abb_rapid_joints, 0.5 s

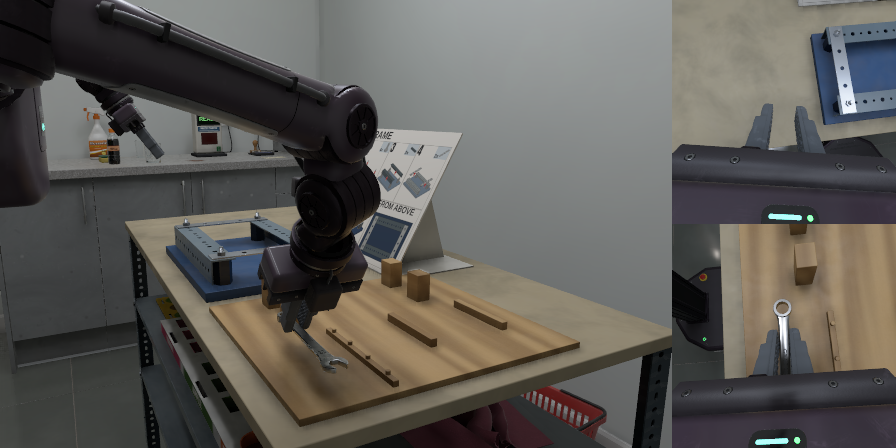R joints 110 85 -125 108 -60 29 -153, 395 -303 55, 1 58 -82, 100 -2 0, 12. L joints 56 134 -56 136 -42 18 -78, 361 428 216, 56 -11 -82, -20 -98 0, 24. Torso joints 720. Base. Camera 149 -899 309, 44 87 -20, 89 -45 -1
T_ROB_R: MoveAbsJ [109.9,85.0,-125.3,108.1,-59.6,28.9,-153.3], vmax, fine, tool0;
T_ROB_R: g_MoveTo 11.6;
T_ROB_L: MoveAbsJ [56.3,134.0,-56.3,135.7,-41.6,17.7,-78.1], vmax, fine, tool0;
T_ROB_L: g_MoveTo 24.3;
Set_torso [720.1];
Set_base [0.0,0.0,0.0];

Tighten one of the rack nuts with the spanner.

T_ROB_R: MoveAbsJ [108.7,69.4,-116.3,105.6,-54.6,29.3,-131.9], vmax, fine, tool0;
T_ROB_R: g_MoveTo 0.0;
T_ROB_L: MoveAbsJ [56.4,134.1,-56.4,135.8,-41.6,17.7,-78.1], vmax, fine, tool0;
